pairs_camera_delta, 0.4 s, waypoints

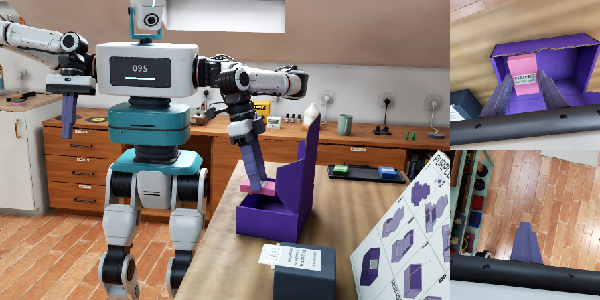R -445 -43 1271, -6 100 -6, -99 -5 10, 0. L 86 80 1134, 25 95 19, 31 -26 91, 51. Base. Camera 1350, 2 -96 -28

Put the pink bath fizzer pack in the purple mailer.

R: position x=+0 y=+0 z=+0 grip=+1 | L: position x=+19 y=+24 z=-9 rotation rx=-0.3 ry=+1.6 rz=+0.2 grip=-2 | base forward=+0 left=+0 turn_left=+0.0
